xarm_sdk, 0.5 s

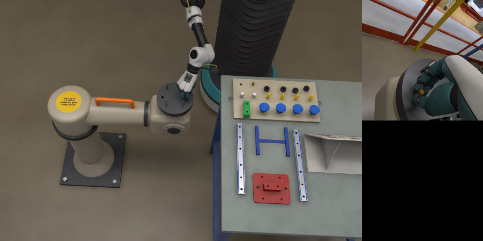R 391 -613 878, 5 -4 -100, 57 -82 6, 3, tips 15 39 124, 24 57 125, 6 56 125, -10 43 56, -22 42 51. Base. Camera 1302 -1081 2524, -43 21 -88, 40 92 2
arm.set_servo_cartesian([391.3, -612.6, 877.9, 176.6, -1.2, 34.9])
arm.set_gripper_position(26)
arm.move_thumb(15.5, 38.5, 124.2)
arm.move_index(24.0, 56.6, 125.2)
arm.move_middle(6.4, 56.3, 124.9)
arm.move_ring(-9.9, 42.7, 55.7)
arm.move_little(-21.9, 41.9, 51.1)
base.move(0.0, 0.0, 0.0)

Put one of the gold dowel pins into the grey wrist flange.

arm.set_servo_cartesian([391.3, -611.7, 874.6, 176.5, -1.2, 34.9])
arm.set_gripper_position(0)
arm.move_thumb(15.5, 46.3, 122.0)
arm.move_index(22.9, 52.4, 123.8)
arm.move_middle(6.2, 52.0, 123.1)
arm.move_ring(-10.2, 42.1, 55.9)
arm.move_little(-21.4, 41.5, 51.1)
